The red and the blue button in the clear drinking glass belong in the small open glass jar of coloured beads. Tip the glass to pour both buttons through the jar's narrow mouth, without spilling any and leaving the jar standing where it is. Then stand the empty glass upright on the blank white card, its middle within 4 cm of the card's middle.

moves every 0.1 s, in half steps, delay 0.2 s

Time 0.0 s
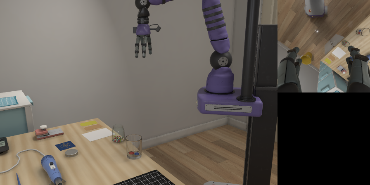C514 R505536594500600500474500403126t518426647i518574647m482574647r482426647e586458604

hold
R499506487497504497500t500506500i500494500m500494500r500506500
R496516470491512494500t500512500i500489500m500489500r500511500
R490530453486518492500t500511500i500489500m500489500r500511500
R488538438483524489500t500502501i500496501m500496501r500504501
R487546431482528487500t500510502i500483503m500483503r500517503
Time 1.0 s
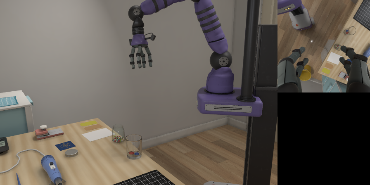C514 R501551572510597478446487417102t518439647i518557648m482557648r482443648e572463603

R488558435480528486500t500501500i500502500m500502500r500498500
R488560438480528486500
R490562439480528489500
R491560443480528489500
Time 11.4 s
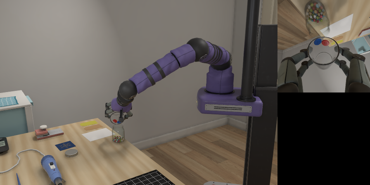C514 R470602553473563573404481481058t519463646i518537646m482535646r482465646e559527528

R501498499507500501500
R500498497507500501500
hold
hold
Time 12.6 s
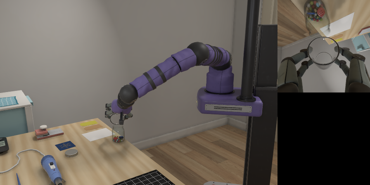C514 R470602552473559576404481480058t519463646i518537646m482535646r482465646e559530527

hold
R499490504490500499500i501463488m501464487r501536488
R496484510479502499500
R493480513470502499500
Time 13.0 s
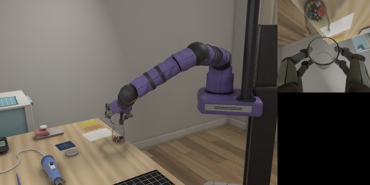C514 R470601553473563573404481481058t519463646i518537646m482535646r482465646e559528528

R489482514466502500500
R486484514465502499500
R482488516463502497500
R479492513465504499500
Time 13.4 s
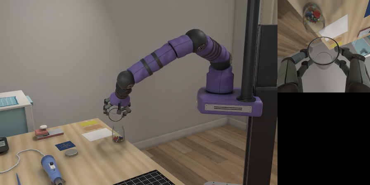C514 R467599555475578557403478488058t519463646i518537646m482535646r482465646e556514535

R479494513465504499500
R476498513465502499500
R475500514465502499500
R476504513465502499500
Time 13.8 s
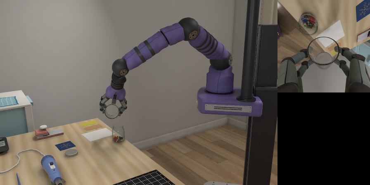C514 R462599557477591534403477496058t519463646i518537646m482535646r482465646e550503547

R475504511463502500500
R473506513462502499500
R475508514463502497500
R476510513465502499500e465498569
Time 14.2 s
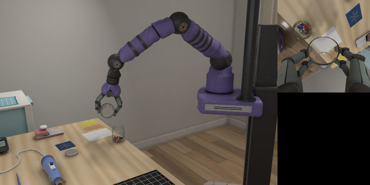C514 R457601559478597508403478504058t519463646i518537646m482535646r482465646e542498563

R477512511465502499500
R479514513465502499500
R479516513463502500500
R482518510462502499500
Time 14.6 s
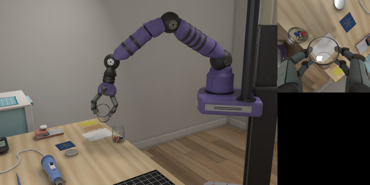C514 R451604561479596482402481512058t519463646i518537646m482535646r482465646e534499579

R483518511463504497500
R486520511465504499500
R489520509465502499500
R490520510463502497500
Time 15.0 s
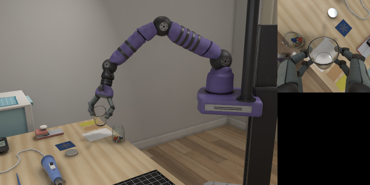C514 R447608563479587456403487519058t519463646i518537646m482535646r482465646e527504597

R490522510462502499500
R493524507463502500500i501463488m501464487r501536488
R496522507465502499500i501463488m501464487r501536488
R497520506467502499500i501463488m501464487r501536488
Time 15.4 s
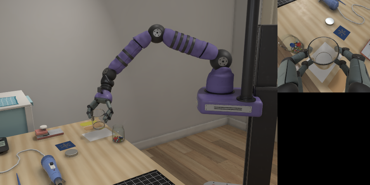C514 R445613564479570432403495524058t519463646i518537646m482535646r482465646e522515614

R497520506473502499500i501463488m501464487r501536488
R499524504483502500500i501463488m501464487r501536488
R499526501492500500500i501463488m501464487r501536488
R500522500497500500500i501463488m501464487r501536488
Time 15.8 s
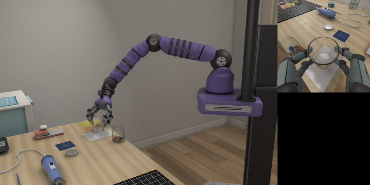C514 R444618565479557421403499525058t519463646i518537646m482535646r482465646e520527623

R501514501i501463488m501464487r501536488
Ri501463488m501464487r501536488
R501500501i501463488m501464487r501536488
Ri501463488m501464487r501536488
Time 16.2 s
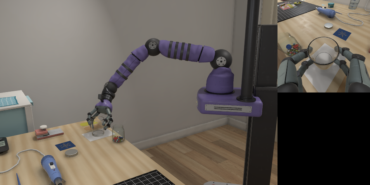C514 R444621565479557420403500525058t519463646i518537646m482535646r482465646e519531624

Ri501463488m501464487r501536488
Ri501463488m501464487r501536488
Ri501463488m501464487r501536488
Ri501463488m501464487r501536488
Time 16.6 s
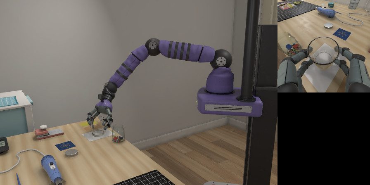C514 R444621565479557421403499525058t519463646i518537646m482535646r482465646e519531624

Ri501463488m501464487r501536488
Ri501463488m501464487r501536488
Ri501463488m501464487r501536488
Rt499524494i501464490m501465489r501534490
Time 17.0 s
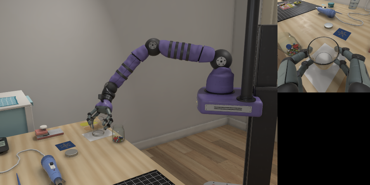C514 R444621565479557421403499525058t519463646i518537646m482535646r482465646e519531624

R500500500t500512498i501482497m501483497r501517497
Rt501500500i500500501m500500501r500500501
Rt500499500i500501500m500501500r500499500
Rt500499500i500501500m500501500r500499500
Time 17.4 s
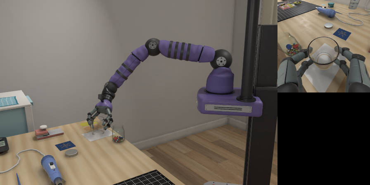C514 R444621565479557421403499525060t519462646i518538647m482536647r482464647e519531624

Rt500499500i500501500m500501500r500499500
Rt500497500i500502500m500503500r500497500
Rt500491500i500509500m500511500r500490500
Rt499486500i500514499m500516499r500484499
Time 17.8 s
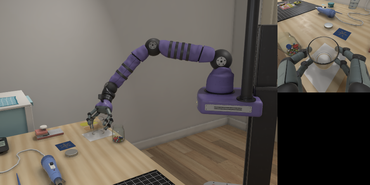C514 R444621565479557421403500526065t519459646i518540647m482538647r482461647e519531624

Ri500513500m500514500r500486500
Ri500508500r500492500
Ri500503500m500503500
hold
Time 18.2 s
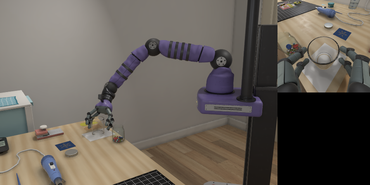C514 R444621565479557421403500525092t518446646i518554647m482553647r482446647e519531624

hold
hold
R503490506
R506474517
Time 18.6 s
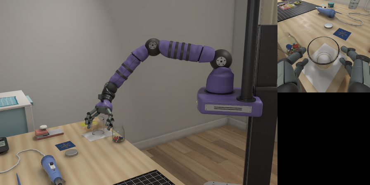C514 R444621565479557420403500525093t518446646i518554647m482554647r482446647e519531624

R509456531
R511440540e520446517
R512430542e523440514
R511424540e524442513
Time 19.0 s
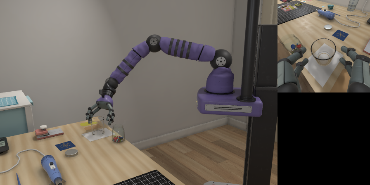C514 R446612571478557421403499526093t518446646i518554647m482554647r482446647e522522627

R510428535
R510434532
R507444527
R504456521
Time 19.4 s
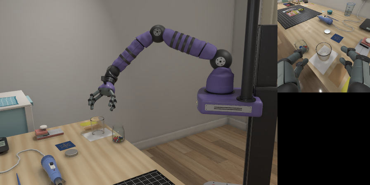C514 R448595580479557421403499526093t518446646i518554647m482554647r482446647e528510630

R501472513
R501488504
hold
hold
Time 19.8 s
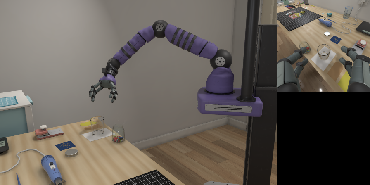C514 R449590582479557421403500526093t518446646i518554647m482554647r482446647e530506631

hold
hold
hold
hold
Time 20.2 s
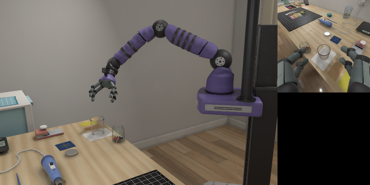C514 R449590582479557421403500526093t518446646i518554647m482554647r482446647e530506631

hold
hold
hold
hold
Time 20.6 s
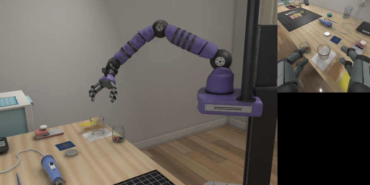C514 R449590582479557420403500525093t518446646i518554647m482554647r482446647e530506631

done
